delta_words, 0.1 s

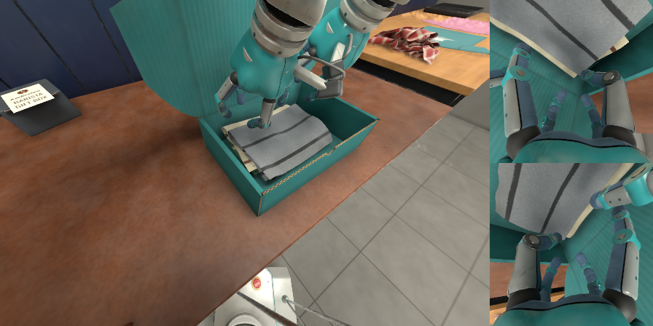R 122 167 337, -23 91 35, -35 -41 84, 34, tips 0 -28 123, 76 0 122, 0 19 123, -33 0 124. L 2 169 255, -25 91 33, 36 41 -84, 34, tips 0 28 123, 76 0 122, 0 -20 123, -33 0 124. Base. Head 0 52. Camera 288, 0 79 62, 100 0 0

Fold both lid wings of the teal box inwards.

R right 3 up 17 near 4 tipnear 2 tipright 1 open 1t500500500i500500500m500500500r500500500 L right 2 up 17 near 4 tipnear 2 tipright 1 open 1t500500500i500500500m500500500r500500500 B500500500 E500500
